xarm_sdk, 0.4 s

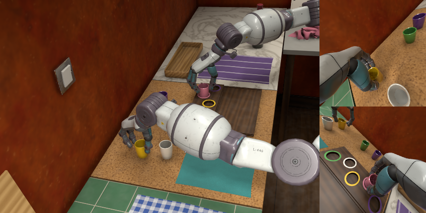R 764 -308 61, 0 1 -100, 98 21 0, 37, tips 21 26 153, 33 83 155, 8 86 154. L 968 74 51, 1 0 -100, -88 47 0, 54, tips 21 -20 153, 33 -94 155, 9 -94 154. Camera 625 1017 916, 21 -79 -58, -98 -18 -10
right.set_servo_cartesian([764.2, -307.6, 60.7, 179.8, -0.6, 102.0])
right.set_gripper_position(267)
right.move_thumb(21.4, 26.5, 153.1)
right.move_index(33.5, 82.8, 154.6)
right.move_middle(8.3, 85.6, 154.3)
left.set_servo_cartesian([968.3, 74.2, 51.2, -179.7, 0.1, -117.8])
left.set_gripper_position(387)
left.move_thumb(21.1, -19.7, 153.4)
left.move_index(33.3, -94.2, 154.6)
left.move_middle(8.6, -94.3, 154.5)

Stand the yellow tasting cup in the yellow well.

right.set_servo_cartesian([764.0, -308.0, 58.9, 179.9, -0.5, 102.0])
right.set_gripper_position(163)
right.move_thumb(22.4, 43.7, 149.7)
right.move_index(32.4, 75.0, 152.7)
right.move_middle(8.1, 77.0, 151.5)
left.set_servo_cartesian([967.8, 74.0, 49.4, -179.7, 0.2, -117.8])
left.set_gripper_position(351)
left.move_thumb(21.3, -17.4, 153.4)
left.move_index(33.3, -86.1, 154.6)
left.move_middle(8.6, -86.2, 154.5)
